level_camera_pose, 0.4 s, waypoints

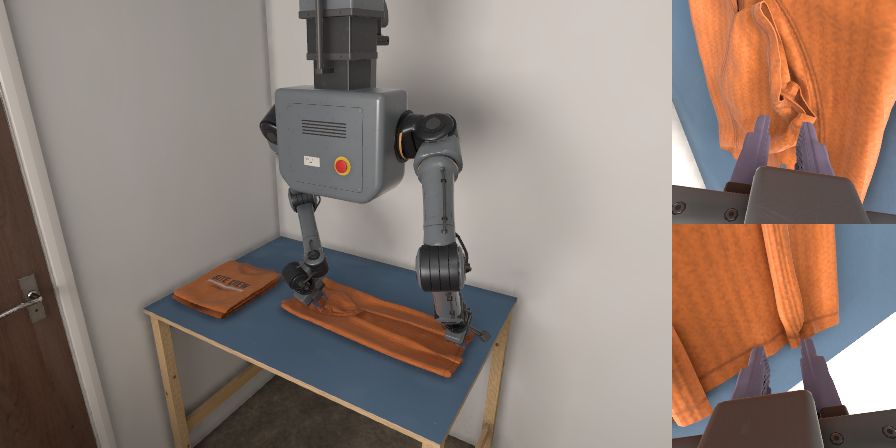R 383 850 1174, 34 80 50, 44 -61 67, 30. L -65 835 1382, 35 77 53, -62 62 -48, 27. Base. Camera 892, 0 37 93, 100 1 0
R596712543534580550544439567030 L484709596535577553438562452027 B500500500

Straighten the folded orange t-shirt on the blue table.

R593706537521593531551463578030 L484702595525589538433544440027
